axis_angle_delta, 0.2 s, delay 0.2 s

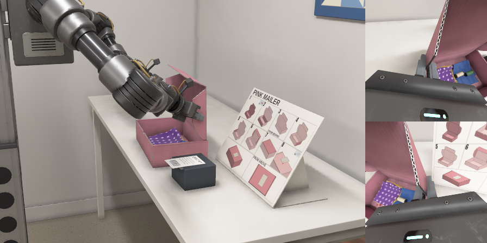R 552 -186 959, 78 35 -51, 42 -91 1, 6. L 568 160 958, 74 -42 -52, -50 -87 -1, 5. Base. Camera -32 -1623 1412, 33 90 -29, 94 -34 1

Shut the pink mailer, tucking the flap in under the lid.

right position: -0.3 0.9 0.0; rotation: 0.02 0.00 -1.00 10.7; gripper: 0.8
left position: -0.3 -0.9 0.0; rotation: 0.00 -0.02 1.00 10.7; gripper: 0.7
base: 0.0 0.0 0.0
